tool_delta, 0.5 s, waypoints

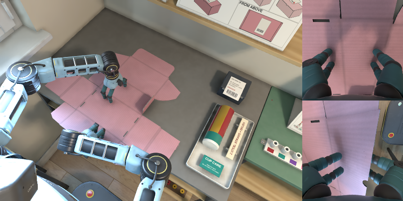R -190 935 308, 21 92 32, -52 38 -76, 41, tips 19 -29 113, 19 29 113, -19 29 113, -19 -28 112. L -127 925 555, 0 100 0, 56 0 83, 93, tips 19 54 131, 19 -55 130, -19 -55 130, -19 55 131. Base. Camera 940, 5 88 48, 100 -5 0

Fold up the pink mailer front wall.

R500483485499500501499t500500500i500499499m500499499r500500500 L501500510500500499486t500498501i500505502m500506502r500497501 B500500500
